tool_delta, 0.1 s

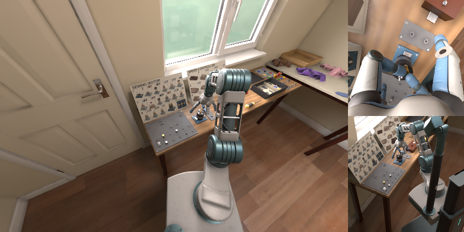R 231 667 615, 0 100 0, 12 0 -99, 5, tips 0 -12 127, 98 0 156, 0 12 127, -98 0 155. Base. Head -1 50. Camera 1496, 0 77 64, 100 0 0

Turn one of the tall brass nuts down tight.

R500500500500500501495t500505495i500500500m500493494r500500500 B500500500
